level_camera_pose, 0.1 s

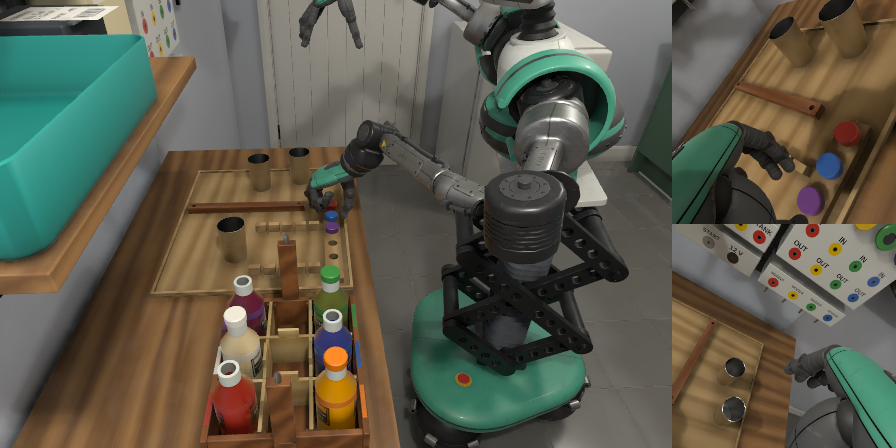R -10 270 1046, 0 100 0, -99 0 17, 96, tips 15 -12 123, 21 106 124, 4 106 125, -13 107 122, -28 104 102. L -10 563 839, 0 100 -1, 89 0 -46, 40, tips 15 -19 124, 24 -74 125, 7 -75 125, -10 -40 66, -21 -39 60. Base. Camera 641, 0 58 81, 100 0 0
R497568512500600500401500517096t500500500i500500500m500500500r500500500l500500500 L497641460500600499589500454040t500500500i500500500m500500500r500500500l500500500 B500500500

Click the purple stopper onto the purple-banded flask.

L497646460500600499589500454031t500495499i499503500m499503500r500499499l500500499
